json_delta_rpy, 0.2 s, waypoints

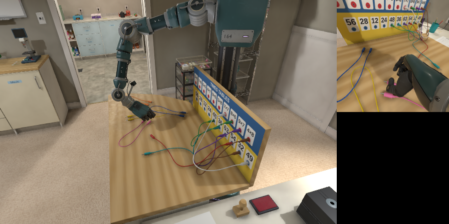R 207 -406 54, -45 18 -87, 35 94 1, 12, tips 18 28 106, 17 66 107, 6 43 75, -10 40 66, -21 39 59. Base. Camera 1073 -39 689, -80 -23 -55, -26 97 -4

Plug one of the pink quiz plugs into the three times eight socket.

{"arm": {"position": {"x": -5.0, "y": -39.9, "z": -16.3}, "rotation": {"roll": -0.6, "pitch": -0.7, "yaw": 5.9}, "grip": 0.13, "thumb": {"thumb_x": -0.3, "thumb_y": -0.5, "thumb_z": 0.1}, "index": {"index_x": -0.5, "index_y": 0.1, "index_z": 0.0}, "middle": {"middle_x": 0.0, "middle_y": 0.1, "middle_z": 0.2}, "ring": {"ring_x": 0.0, "ring_y": 0.0, "ring_z": 0.2}, "little": {"little_x": -0.4, "little_y": 0.5, "little_z": -0.6}}, "base": {"forward": -0.1, "left": 0.2, "turn_left": 0.0}}
